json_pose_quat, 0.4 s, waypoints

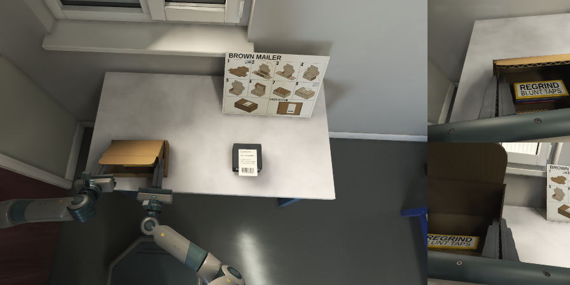R 572 -95 898, 100 -1 -9, -2 -100 -5, 2. L 564 113 917, 80 4 -61, 8 -100 5, 2. Base. Camera 289 -321 1969, 33 1 -94, 4 -100 0
{"right": {"position": [0.572, -0.095, 0.898], "rotation": [0.013, -0.737, 0.024, -0.675], "gripper": 0.002}, "left": {"position": [0.564, 0.113, 0.917], "rotation": [0.003, 0.895, 0.046, 0.444], "gripper": 0.002}, "base": [0.000, 0.000, 0.000]}

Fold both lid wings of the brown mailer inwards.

{"right": {"position": [0.573, -0.095, 0.896], "rotation": [0.008, -0.738, 0.025, -0.675], "gripper": 0.000}, "left": {"position": [0.563, 0.112, 0.918], "rotation": [0.006, 0.895, 0.045, 0.444], "gripper": 0.019}}
